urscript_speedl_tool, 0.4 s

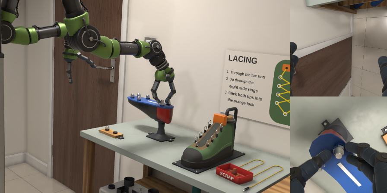R 100 317 1581, -1 100 -1, -98 -1 -21, 23, tips 0 -20 146, 12 19 147, -12 19 147. L -314 250 1825, 43 85 31, -68 53 -50, 126, tips 0 75 145, 12 -74 147, -12 -74 147. Base. Camera 1287, 1 19 98, 100 -6 0

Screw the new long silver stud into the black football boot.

speedl(in_tool([-0.001, -0.003, 0.002, 0.01, -0.01, -0.03]), a=5) # right
rq_move(210) # right
set_thumb([0.000, 0.000, 0.000]) # right
set_index([0.000, 0.000, 0.000]) # right
set_middle([0.000, 0.000, 0.000]) # right
speedl(in_tool([0.000, 0.000, 0.000, 0.00, 0.00, 0.00]), a=5) # left
rq_move(0) # left
set_thumb([0.000, 0.000, 0.000]) # left
set_index([0.000, 0.000, 0.000]) # left
set_middle([0.000, 0.000, 0.000]) # left
set_base([0.000, 0.000, 0.000])
